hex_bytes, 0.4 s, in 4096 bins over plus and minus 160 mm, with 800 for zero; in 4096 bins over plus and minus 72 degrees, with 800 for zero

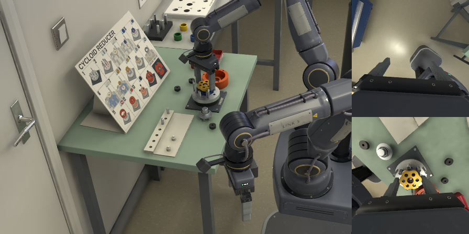R 7 1103 1629, 0 100 0, -67 0 74, 60. L 69 986 928, 0 100 0, -19 0 98, 110. Base. Camera 1186, -6 61 79, 100 9 0

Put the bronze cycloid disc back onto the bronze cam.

7F78038408008008008AE800800800800800800000800800800
